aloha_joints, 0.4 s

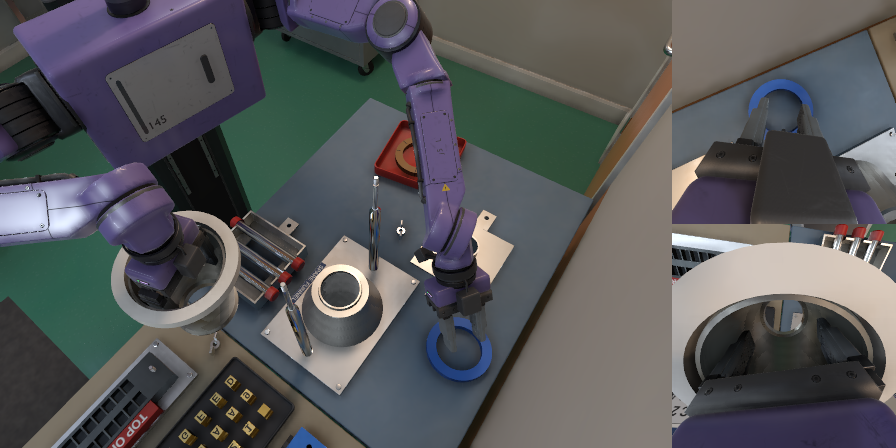R joints 128 51 63 118 -37 -100 61, 429 -178 234, 0 0 -100, -50 87 0, 88. L joints 99 18 50 62 -67 -35 31, 728 128 66, 52 -20 -83, -36 -93 0, 43. Torso joints 741. Base. Camera 805 -171 823, -45 31 -84, 65 76 -6
[1.727, 0.321, 0.868, 1.080, -1.169, -0.604, 0.538, 0.46, 2.233, 0.887, 1.108, 2.057, -0.639, -1.749, 1.068, 0.93, 0.741, 0.000, 0.000, 0.000]

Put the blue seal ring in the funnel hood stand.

[1.701, 0.307, 0.868, 1.053, -1.175, -0.581, 0.527, 0.46, 2.238, 0.887, 1.109, 2.057, -0.633, -1.753, 1.070, 1.00, 0.741, 0.000, 0.000, 0.000]
